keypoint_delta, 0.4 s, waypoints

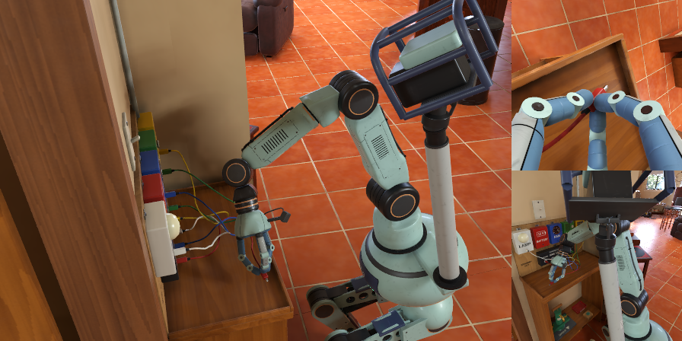R -29 901 913, 21 82 -53, -62 -31 -72, 6, tips 0 -13 146, 5 3 144, -11 8 147. Base. Camera 966, -3 55 83, 100 5 0

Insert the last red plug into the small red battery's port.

R516409510450501483459498493t500512494i496497498m515485489 B500500500
